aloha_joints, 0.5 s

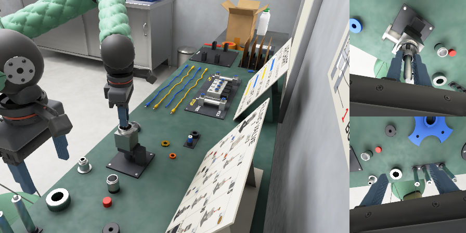R joints 139 62 -123 118 -66 90 -114, 631 -349 1032, 0 0 -100, -28 -96 0, 79. L joints 117 22 -108 103 113 -78 75, 709 -58 948, 0 0 -100, 0 -100 0, 20. Torso joints 477. Camera 871 -671 1378, -1 83 -56, 100 4 3
[2.036, 0.381, -1.876, 1.789, 1.967, -1.370, 1.302, 0.19, 2.429, 1.076, -2.150, 2.058, -1.160, 1.573, -1.994, 0.71, 0.477]

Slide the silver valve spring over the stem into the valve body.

[2.023, 0.380, -1.882, 1.795, 1.951, -1.359, 1.307, 0.31, 2.429, 1.077, -2.150, 2.059, -1.160, 1.573, -1.994, 0.71, 0.477]
